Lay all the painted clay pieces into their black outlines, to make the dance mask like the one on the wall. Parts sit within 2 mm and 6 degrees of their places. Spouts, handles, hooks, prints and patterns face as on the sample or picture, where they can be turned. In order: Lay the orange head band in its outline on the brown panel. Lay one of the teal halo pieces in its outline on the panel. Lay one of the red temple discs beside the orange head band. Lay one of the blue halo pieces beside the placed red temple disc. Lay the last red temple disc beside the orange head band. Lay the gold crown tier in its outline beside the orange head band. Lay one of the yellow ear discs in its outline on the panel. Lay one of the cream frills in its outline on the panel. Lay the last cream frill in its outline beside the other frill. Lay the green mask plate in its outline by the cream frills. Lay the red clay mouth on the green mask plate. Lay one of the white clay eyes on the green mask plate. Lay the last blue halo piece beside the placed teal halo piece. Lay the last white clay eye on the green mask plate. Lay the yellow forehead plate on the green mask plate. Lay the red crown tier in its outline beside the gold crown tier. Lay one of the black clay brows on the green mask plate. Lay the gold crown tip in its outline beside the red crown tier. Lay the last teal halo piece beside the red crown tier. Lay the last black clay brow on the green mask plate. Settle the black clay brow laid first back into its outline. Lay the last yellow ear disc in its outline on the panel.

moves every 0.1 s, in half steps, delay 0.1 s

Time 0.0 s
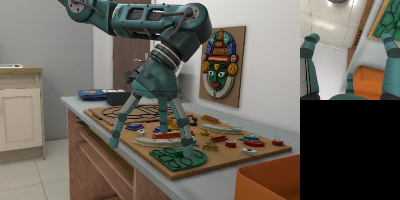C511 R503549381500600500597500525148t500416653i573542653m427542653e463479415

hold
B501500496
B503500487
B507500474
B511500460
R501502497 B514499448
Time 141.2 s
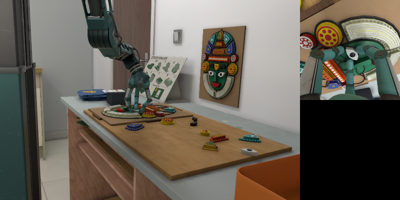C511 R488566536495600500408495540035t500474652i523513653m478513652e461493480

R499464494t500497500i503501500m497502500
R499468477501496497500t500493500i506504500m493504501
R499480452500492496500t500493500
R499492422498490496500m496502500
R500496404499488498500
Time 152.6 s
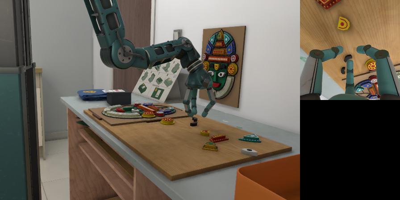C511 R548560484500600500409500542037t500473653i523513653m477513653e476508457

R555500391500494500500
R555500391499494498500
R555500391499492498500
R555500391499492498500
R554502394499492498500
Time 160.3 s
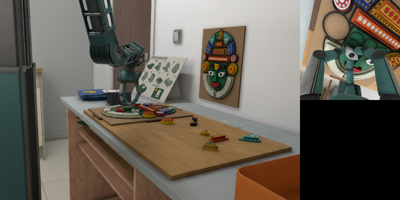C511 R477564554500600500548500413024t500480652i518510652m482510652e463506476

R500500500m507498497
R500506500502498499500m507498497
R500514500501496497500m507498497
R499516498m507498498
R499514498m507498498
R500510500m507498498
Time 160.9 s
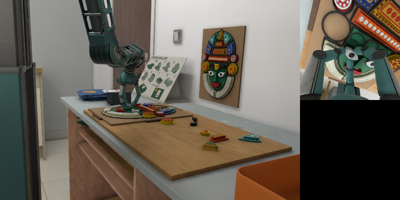C511 R477566554501600501550500413024t500480652i518510652m482510652e463506476

R500506500t500502499i495497498m505499498
Rm505499498
R500502500m505499498
Rm505499498
Rt500502500m505499498
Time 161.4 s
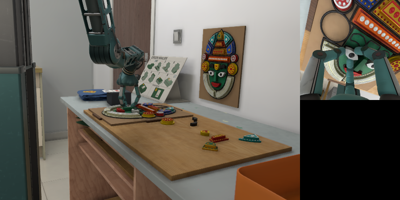C511 R476568554501600501550500413025t500479652i518510652m482510652e463506476

Rm505499498
R500498500m505499498
R500496500498500501500t500503499m506498498
R500498500t500502499m505499498
R500502500m505499498
R500504500m505499498
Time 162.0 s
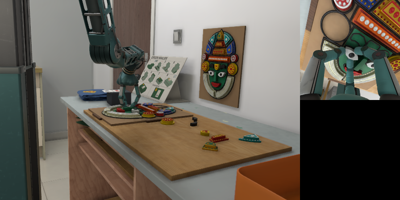C511 R476567554501600500550500413025t500479652i518510652m482510652e463505476

Rm505499498
Rm505499498
R500502500m505499498
Rm505499498
Rm505499498
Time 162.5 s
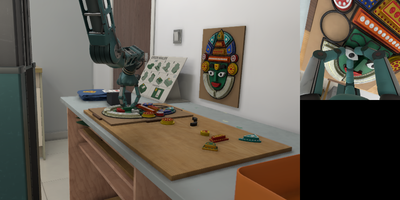C511 R476568554501600500550500413025t500479652i518510652m482510652e463505476

Ri496498499m504499499
Rt500501500i499499500m501500500
Rt500499500i501500500m499500500
Rt500498500m499501500
Ri501501500m498501500
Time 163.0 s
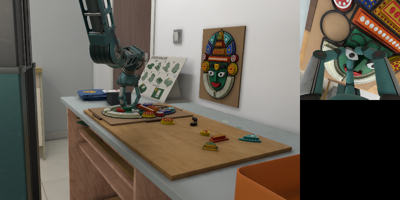C511 R476568554501600500550500413027t500479652i519511652m481511652e463505476

hold
R500500500t500499500
Ri501500499m498501500
R500496500t500498500i502501499m498501500
R500490500t500498500i502501500
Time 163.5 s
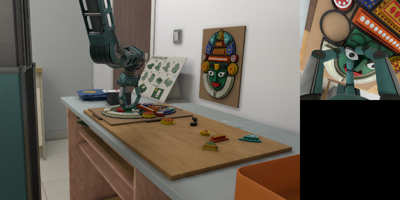C511 R476568554501600500550500413030t500477652i520512652m479512652e463505476

R500482500m498501501
R503470497t500498501i501501501
R509462492i502501500
R528470470m499501500
R550482445t500499500
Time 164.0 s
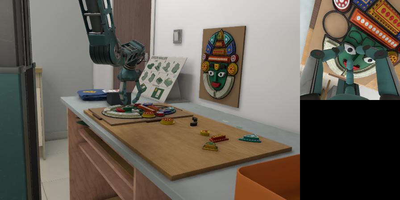C511 R479560551501600500550500413035t500474653i523513652m478513653e464506474

R570494424
R583498414498502501500
R585500409498504501500
R586500408500506500500
R586502408500508500500
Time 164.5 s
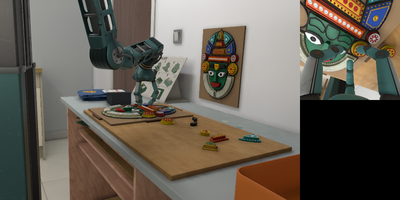C511 R500559529500600501548500412037t500473653i523513652m477513652e467509462

R586502408498510501500
R586500408498510501500
R586500408499510498500
R586500408499512498500
R586500408497512499500
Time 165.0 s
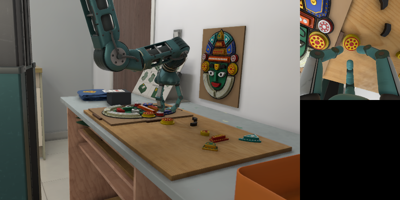C511 R522560505500600501539501408037t500473653i523513652m477513652e472509455

R587500410497510499500
R587500410498510501500
R585504411498508501500
R579512416499506498500
R562524436499504498500
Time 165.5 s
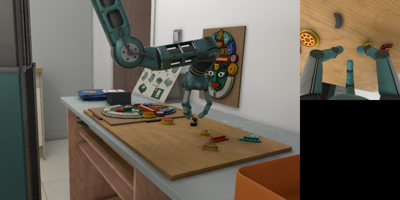C511 R543560483499600501532501405037t500473653i523513652m477513652e483506452

R540534456
R521532478497502499500
R509524492
R504512498
hold
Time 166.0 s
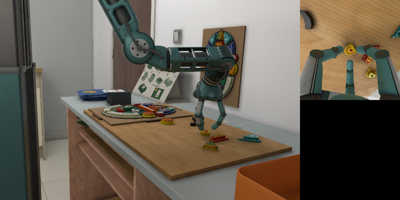C511 R551568475500600500530500405037t500473653i523513652m477513652e491503449

hold
hold
R498508501
R498514501
R500518500
R500514500t500503500i498499501m502499500
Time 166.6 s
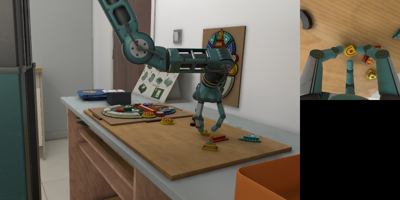C511 R550570475500600500530500405037t500473653i523513652m477513652e491503449

R500510500t500506500i497498501m504498500
R500506500i496498500
Rt500506500i495497500m504498500
Ri495497500m504497500
R500500500t500503498i496498498m504498498
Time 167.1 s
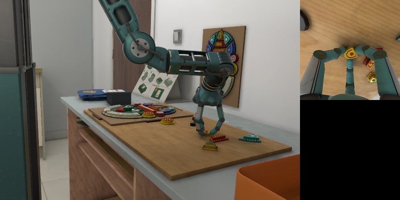C511 R551572475500600500530500405027t500480653i520511653m480511653e491503449

Rt500505497i493496496m507496496
hold
hold
Rm506497498
hold
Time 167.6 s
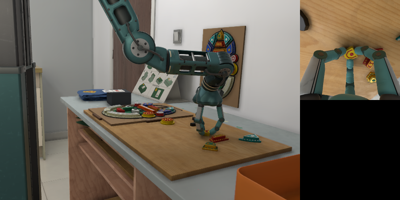C511 R551572475500600500530500405025t500480652i518511652m482511652e491503449

hold
hold
hold
R500494500
R500484500
R499470503
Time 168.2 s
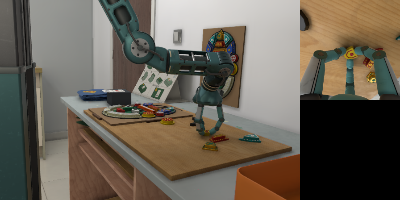C511 R551571475500600500530500405025t500480652i518511652m481511652e491503449

R492460508500498500500
R475458528500492500500
R457464551500486500500
R440480574500480500500
R429492588500474500500
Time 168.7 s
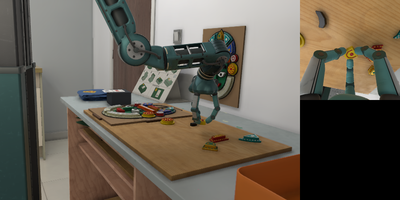C511 R544561482501600500537500407025t500480652i518511652m481511652e485506452

R421498595501472502500
R422500597501472502500
R422500597501470502500
R421500595500470500500
R421500595500470500500
